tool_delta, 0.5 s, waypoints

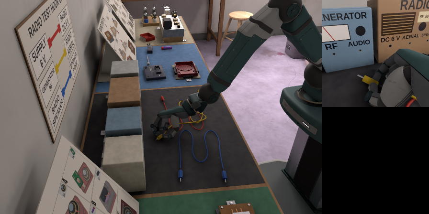R -21 654 751, -35 73 -58, -88 -4 48, 0, tips 19 35 106, 19 56 109, 7 45 63. Base. Camera 655, -2 57 82, 100 3 0

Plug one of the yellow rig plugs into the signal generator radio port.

R498500503500500500511t499493500i498509499m500498507 B500500500
